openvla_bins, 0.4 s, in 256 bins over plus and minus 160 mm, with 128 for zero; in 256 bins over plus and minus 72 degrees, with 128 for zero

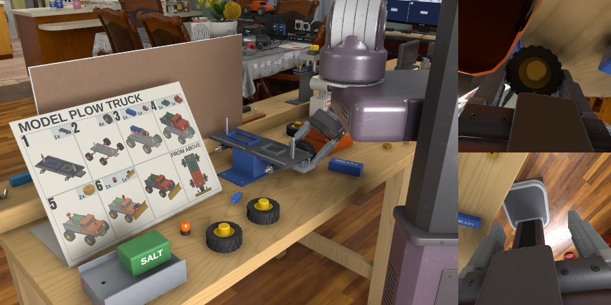R 578 -172 1134, 1 92 40, 100 0 -4, 94. L 210 -1 1167, -67 74 -1, 65 58 -49, 75. Base. Camera 1329, -2 -91 -40

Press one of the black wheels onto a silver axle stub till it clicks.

128 128 128 128 128 128 255 132 126 132 128 128 128 175 128 128 128
